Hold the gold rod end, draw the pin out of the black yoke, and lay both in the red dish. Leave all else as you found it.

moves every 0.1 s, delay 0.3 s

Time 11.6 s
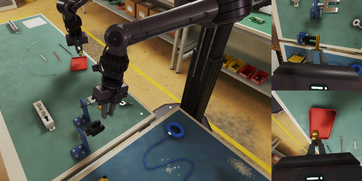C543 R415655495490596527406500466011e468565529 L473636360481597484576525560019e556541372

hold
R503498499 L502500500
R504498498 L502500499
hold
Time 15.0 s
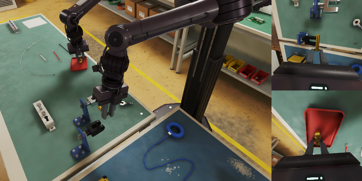C543 R414668496490596528406500465021e468569524 L473636359481597484576525560019e556541372

R500459510500500500540e495473508 L504499520502499497500
R499457516500500500540e497469512 L504499522502500496500
R498460520500500500540e499469513 L505499521503499496500
R498463521500500500540e500472512 L504500519503499497500
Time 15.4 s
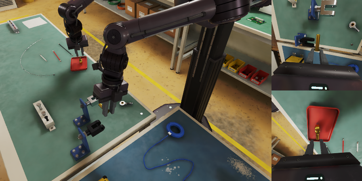C543 R414659497490596528406500465021e467564528 L474636364483597485576522562019e555541373

R499469517500500499540e501478507 L504500514502500498500e494504506
R500478511500500499540e500484500 L503499510501500499500e493502507
R501487506501500500540e500491497 L503499505501500499500e494501506
R501494502501500500539e499497495
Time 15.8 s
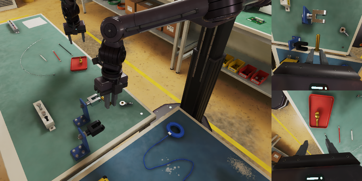C543 R412641505489596527407500464061e467550537 L474636373489599489576516563019e552541376

L502499500
hold
hold
hold
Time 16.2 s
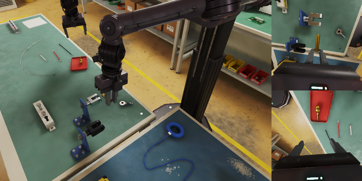C543 R412635508490596528407500464092e468545538 L475636376491599490576514563019e551541377

hold
hold
R502499500 B501498497
B502494487
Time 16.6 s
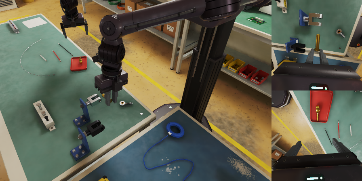C543 R412635508490596528407501464110e468545538 L475636376491599490576514563019e551541377

B504487472
B505480458
B507474447
B508470438
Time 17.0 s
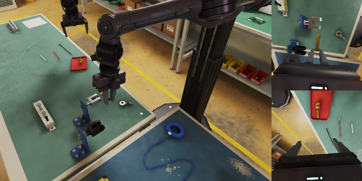C543 R412635511490595528406501466110e468545541 L473636378490599490577514562019e549541378

B509467432
B509465429
B508466430
R503498499500500501500 B507468433
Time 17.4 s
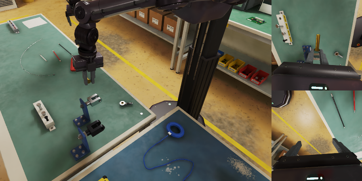C543 R409635552496595529401501484110e470545566 L445637410489599492587513547019e524541393

B507471439
B507475448
B505481461
B504488474
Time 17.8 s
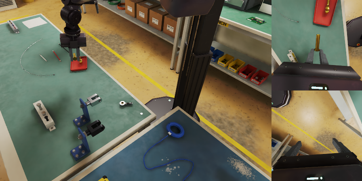C543 R417636599502596529400500505110e479545600 L421636453488599494595513527019e495541419

B502495488
hold
hold
hold
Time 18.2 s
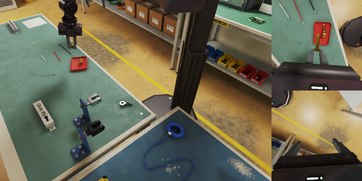C543 R424636621505596529401500515110e488545619 L413636475487599495598514517019e481541437

hold
hold
hold
hold
